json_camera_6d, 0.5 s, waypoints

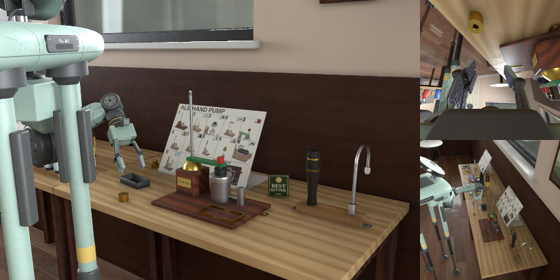R -260 83 1421, 36 84 -41, 87 -14 48, 58. Base. Camera 522, -2 -97 -23
{"arm": {"position": [-0.260, 0.083, 1.421], "rotation": [-0.345, 0.529, 0.775, 0.867, -0.137, 0.479], "gripper": 0.058}, "base": [0.000, 0.000, 0.000]}

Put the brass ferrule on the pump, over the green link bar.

{"arm": {"position": [-0.305, 0.090, 1.452], "rotation": [-0.219, 0.613, 0.759, 0.930, -0.104, 0.352], "gripper": 0.058}, "base": [0.000, 0.000, 0.000]}
